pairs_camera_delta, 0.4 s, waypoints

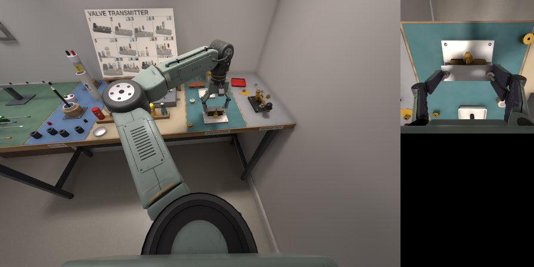R 76 -134 669, 0 65 76, -100 8 -6, 99. Base. Camera 482, 0 -64 -76

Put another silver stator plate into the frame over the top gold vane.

position x=+0 y=+7 z=+8 grip=-14
